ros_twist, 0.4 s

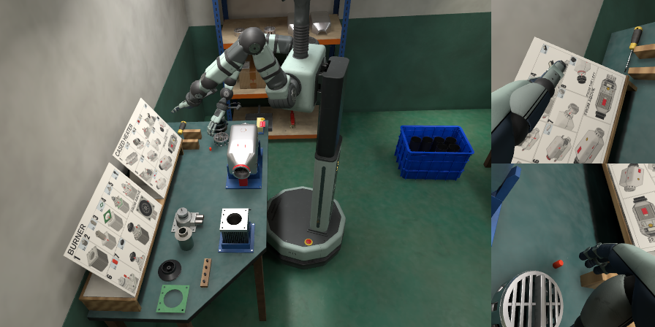R 479 45 864, 1 0 -100, 33 94 0, 81, tips 12 -21 98, 18 100 98, 4 101 99, -11 101 95. L 454 330 1152, -1 0 -100, -97 25 1, 22, tips 47 -87 62, 22 -119 84, 4 -126 89, -15 -121 82. Base. Camera -286 1430 2060, 30 -67 -68, -93 -35 -7

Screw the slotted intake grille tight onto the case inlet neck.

right_twist: {linear: {x: -0.008, y: -0.003, z: -0.054}, angular: {x: 0.00, y: 0.00, z: 0.00}}
right_gripper: {position: 0.081}
right_thumb: {thumb_x: 0.000, thumb_y: 0.000, thumb_z: 0.000}
right_index: {index_x: 0.000, index_y: 0.000, index_z: 0.000}
right_middle: {middle_x: 0.000, middle_y: 0.000, middle_z: 0.000}
right_ring: {ring_x: 0.000, ring_y: 0.000, ring_z: 0.000}
left_twist: {linear: {x: 0.000, y: 0.000, z: 0.000}, angular: {x: 0.00, y: 0.00, z: 0.00}}
left_gripper: {position: 0.023}
left_thumb: {thumb_x: 0.000, thumb_y: 0.000, thumb_z: 0.000}
left_index: {index_x: 0.000, index_y: 0.000, index_z: 0.000}
left_middle: {middle_x: 0.000, middle_y: 0.000, middle_z: 0.000}
left_ring: {ring_x: 0.000, ring_y: 0.000, ring_z: 0.000}
cmd_vel: {linear: {x: 0.000, y: 0.000}, angular: {z: 0.000}}
